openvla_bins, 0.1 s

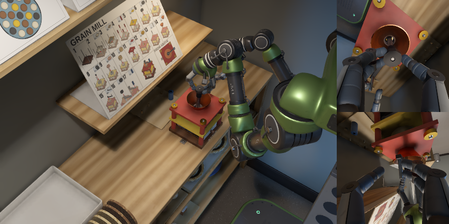R 186 -161 1714, -65 74 20, 55 63 -54, 32, tips 0 -25 145, 12 24 146, -12 25 147. L 123 -93 1642, -11 62 77, -98 -19 2, 25, tips 0 23 144, 12 -19 146, -12 -20 146. Base. Camera 1427, 1 -65 -76

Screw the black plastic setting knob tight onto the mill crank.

128 128 128 128 128 128 63 128 128 128 128 128 128 128 128 128 127 128 128 128 138 140 20 128 128 128 128 128 128 128 128 128 128 128 128
